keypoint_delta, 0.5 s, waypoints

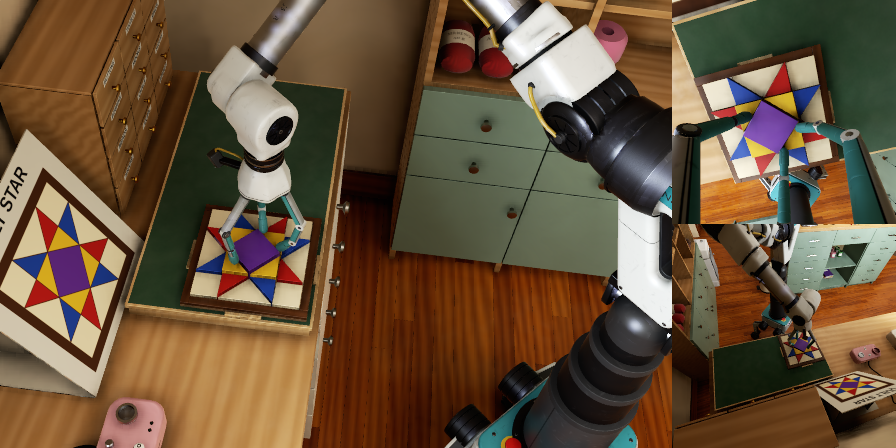R -50 1087 807, 0 100 0, 77 0 64, 63, tips 0 -62 199, 22 13 200, -23 13 200. Base. Camera 1165, 5 79 61, 100 -6 0

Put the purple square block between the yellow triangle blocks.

R500500501460500467540500529t500480500i530517500m470517500 B500500500
